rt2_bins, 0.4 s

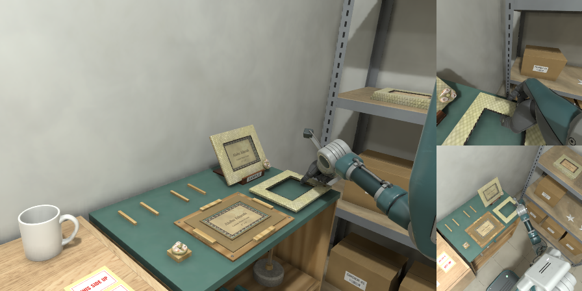R 514 -533 800, 56 -2 -83, -1 -100 2, 19, tips 15 23 124, 16 70 125, 6 44 66, -10 40 59, -21 39 53. Base. Camera 55 446 1273, 63 -70 -34, -73 -68 5

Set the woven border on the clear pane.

0 129 156 152 128 128 128 244 128 128 128 128 128 128 128 128 126 128 129 127 128 129 126 128 128 128
